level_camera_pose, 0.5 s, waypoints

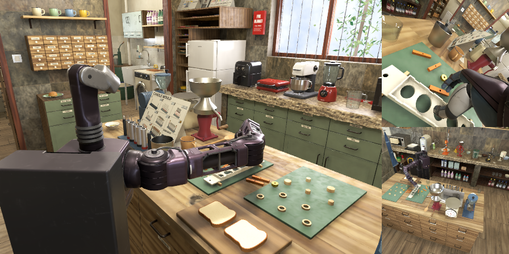R 177 546 1109, 0 100 0, -56 0 83, 38, tips 13 14 104, 20 64 105, 5 65 105, -8 34 55, -18 33 50. Base. Camera 1537, 0 33 94, 100 1 0
R544636527500600500444500583038t500500500i500500500m500500500r500500500l500500500 B500500500

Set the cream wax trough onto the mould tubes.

R552641532500600500439500579070t500484500i500516500m500516500l501500499
